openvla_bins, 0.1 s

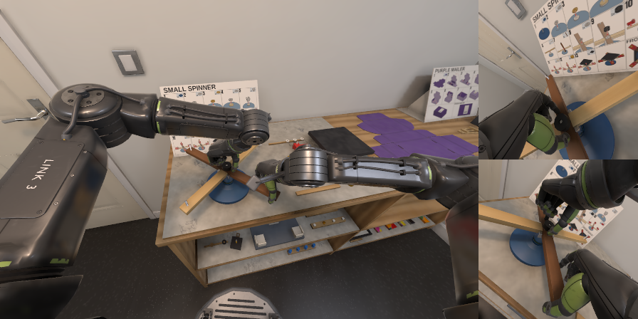R 79 91 505, 0 72 69, -33 -66 68, 50, tips 15 2 125, 15 91 126, 6 44 74, -10 40 66, -21 39 60. L -45 20 546, 0 72 69, 83 38 -40, 26, tips 15 -18 124, 15 -76 125, 7 -44 74, -10 -40 66, -21 -39 60. Base. Head 3 44. Camera 515, 0 -72 -69

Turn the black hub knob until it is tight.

128 128 128 128 128 128 133 128 128 128 128 128 128 128 128 128 128 128 128 128 128 128 129 128 129 128 129 129 60 128 125 128 128 131 128 128 128 128 128 128 128 128 128 128 128 128 128 128 128
